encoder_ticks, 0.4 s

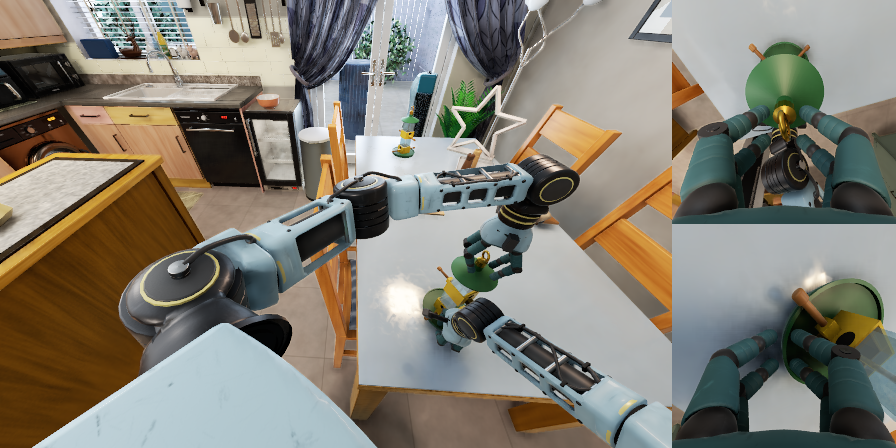R joints 73 1 -114 64 70 -49 50, 516 46 21, 26 13 -96, 86 42 29, 13, tips 19 -14 131, 19 15 131, -19 14 131, -19 -14 131. L joints 82 11 -71 57 78 -102 159, 565 71 263, -8 -3 -100, 43 -90 0, 30, tips 19 23 131, 19 -23 131, -19 -23 131, -19 23 131. Torso joints 753. Base. Head 49 43. Camera 107 62 688, 48 55 -69, 75 -66 0
2881,2063,752,2774,2841,1487,2618,13,19,-14,131,19,15,131,-19,14,131,-19,-14,131,2976,2177,1238,2700,2935,892,3860,30,19,23,131,19,-23,131,-19,-23,131,-19,23,131,753,0,0,2048,2602,2541

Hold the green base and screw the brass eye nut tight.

2872,2057,754,2755,2854,1489,2599,10,19,-14,132,19,12,131,-19,16,133,-19,-14,131,2978,2174,1238,2693,2935,892,3855,18,19,16,131,19,-16,131,-19,-16,131,-19,16,131,752,0,0,2048,2601,2541
